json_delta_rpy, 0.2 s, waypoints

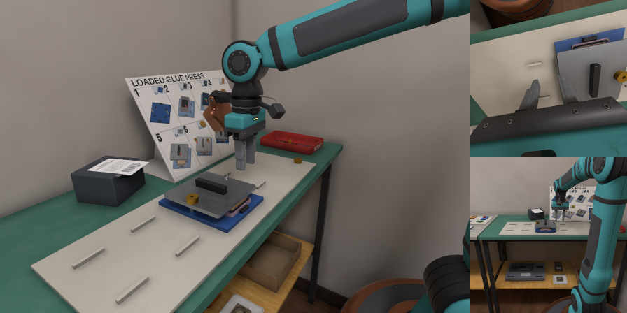R 552 34 81, 0 1 -100, 11 99 1, 36. Camera 321 574 321, 40 -84 -36, -90 -43 -1

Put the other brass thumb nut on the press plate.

{"arm": {"position": {"x": -22.8, "y": -65.5, "z": 0.0}, "rotation": {"roll": -0.5, "pitch": 0.0, "yaw": 19.0}}}
